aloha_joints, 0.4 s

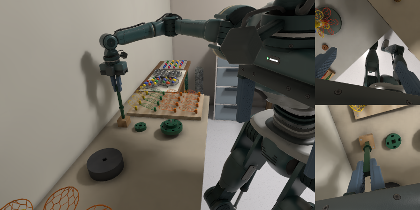R joints 102 71 -106 86 94 -85 -44, 461 -467 177, 0 0 -100, -84 54 0, 11. L joints -10 133 32 127 134 -77 48, 312 236 345, 0 0 -100, -1 -100 0, 110. Torso joints 436. Base. Camera 512 404 518, -23 -86 -46, -95 30 -9
[-0.175, 2.317, 0.563, 2.221, 2.336, -1.351, 0.841, 1.00, 1.775, 1.246, -1.858, 1.493, 1.643, -1.485, -0.766, 0.10, 0.436, 0.000, 0.000, 0.000]

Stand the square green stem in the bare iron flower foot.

[-0.178, 2.316, 0.561, 2.221, 2.333, -1.348, 0.840, 1.00, 1.873, 1.193, -1.854, 1.495, 1.675, -1.586, -0.670, 0.07, 0.437, 0.000, 0.000, 0.000]
